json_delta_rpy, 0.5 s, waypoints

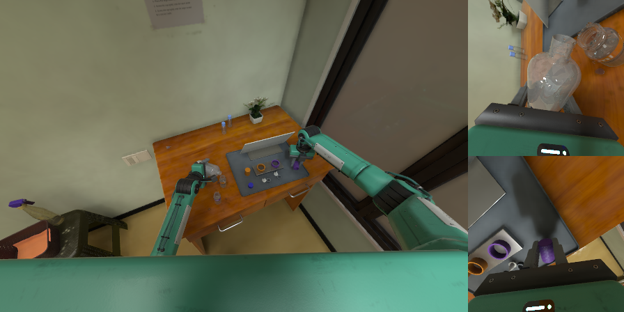R 646 -335 39, -4 1 -100, -14 -99 0, 27. L 626 123 59, 83 -25 -50, -52 -1 -85, 60. Base. Head -1 52. Camera 131 -3 776, 62 -1 -79, -2 -100 0

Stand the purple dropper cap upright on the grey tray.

{"right": {"position": {"x": -4.6, "y": 1.0, "z": 24.6}, "rotation": {"roll": 7.1, "pitch": -12.1, "yaw": 5.8}, "grip": 0.20}, "left": {"position": {"x": -2.2, "y": -2.5, "z": 11.3}, "rotation": {"roll": -14.4, "pitch": 8.9, "yaw": -1.0}, "grip": 0.50}}
